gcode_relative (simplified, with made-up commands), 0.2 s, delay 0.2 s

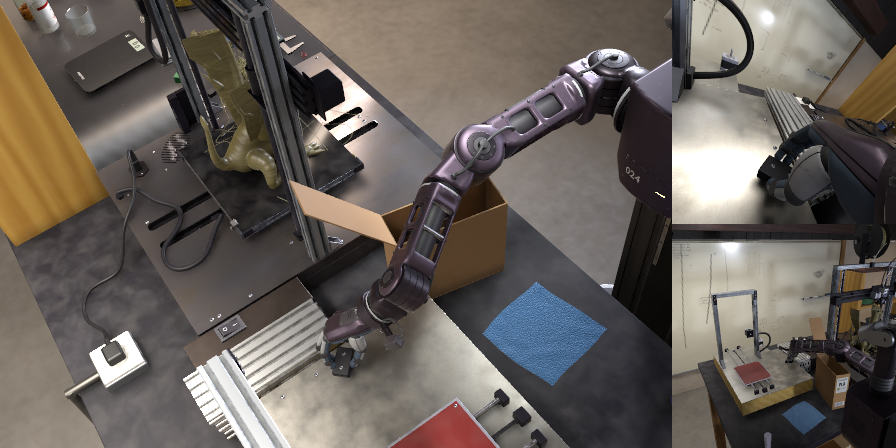R 734 -85 26, 23 11 -97, 75 -66 10, 23, tips 13 20 104, 20 55 105, 5 58 106, -8 34 48, -18 34 43. Camera 945 518 1173, -25 -58 -77, -83 54 -14

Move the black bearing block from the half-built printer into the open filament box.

G91 G1 X-0.8 Y0.1 Z14.1 A0.0 B0.0 C0.0 S8.7
M100 (middle) -0.5 -0.7 -1.1
M100 (little) -0.3 0.9 -0.8
